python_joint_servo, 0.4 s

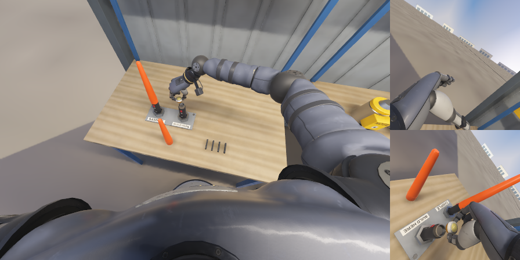R joints 68 20 -86 69 95 -48 -52, 582 8 178, 12 0 -99, 2 100 0, 15, tips 15 27 124, 15 68 125, 6 45 63, -10 43 56, -22 42 51. L joints -9 66 54 143 41 -92 120, 422 455 610, 93 -15 -34, -17 -98 -3, 96, tips 15 12 123, 21 -106 124, 4 -106 125, -13 -107 122, -28 -104 102. Torso joints 857. Base. Head -8 64. Camera 112 -9 747, 44 -6 -90, -14 -99 0
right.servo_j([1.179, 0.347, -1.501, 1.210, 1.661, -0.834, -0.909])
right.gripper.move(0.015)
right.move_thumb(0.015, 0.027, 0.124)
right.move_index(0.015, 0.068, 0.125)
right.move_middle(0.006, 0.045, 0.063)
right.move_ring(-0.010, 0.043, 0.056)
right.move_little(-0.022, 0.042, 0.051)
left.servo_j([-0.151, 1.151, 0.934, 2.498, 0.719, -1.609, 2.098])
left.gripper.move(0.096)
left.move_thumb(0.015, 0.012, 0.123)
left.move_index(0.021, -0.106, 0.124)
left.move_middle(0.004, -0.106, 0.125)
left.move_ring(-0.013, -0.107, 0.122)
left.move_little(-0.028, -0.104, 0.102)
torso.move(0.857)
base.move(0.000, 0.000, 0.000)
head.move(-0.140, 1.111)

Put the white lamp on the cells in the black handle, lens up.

right.servo_j([1.175, 0.394, -1.539, 1.294, 1.614, -0.777, -0.864])
right.gripper.move(0.000)
right.move_thumb(0.016, 0.040, 0.120)
right.move_index(0.017, 0.056, 0.121)
left.servo_j([-0.152, 1.148, 0.934, 2.500, 0.717, -1.608, 2.098])
torso.move(0.858)
